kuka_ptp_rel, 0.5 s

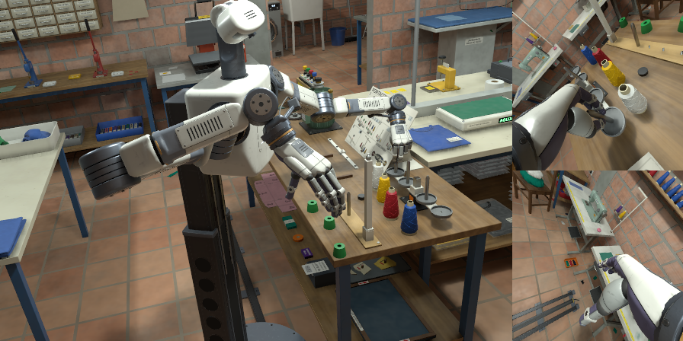R joints 65 110 -39 135 -92 79 -132, 359 -419 476, 0 -1 -100, 96 -29 0, 96, tips 15 -12 123, 21 106 124, 4 106 125, -13 107 122, -28 104 102. L joints 32 51 -8 44 83 -94 -105, 483 553 116, 0 0 -100, -27 96 0, 3, tips 15 -36 124, 25 -54 125, 7 -54 125, -10 -43 56, -22 -42 51. Torso joints 830. Base. Camera 549 -1262 976, -31 84 -44, 95 30 -10

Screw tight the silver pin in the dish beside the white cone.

R: PTP_REL {A1 0.03, A2 0.00, A3 0.13, A4 0.11, A5 0.05, A6 0.12, A7 0.10}
L: PTP_REL {A1 -5.69, A2 0.79, A3 4.00, A4 5.64, A5 1.51, A6 4.61, A7 8.56}
L: GRIP(11.3)
L: SET_thumb({thumb_x -1.0, thumb_y 20.2, thumb_z 6.1})
L: SET_index({index_x 2.5, index_y -12.4, index_z 2.7})
L: SET_middle({middle_x 0.5, middle_y -9.7, middle_z 2.7})
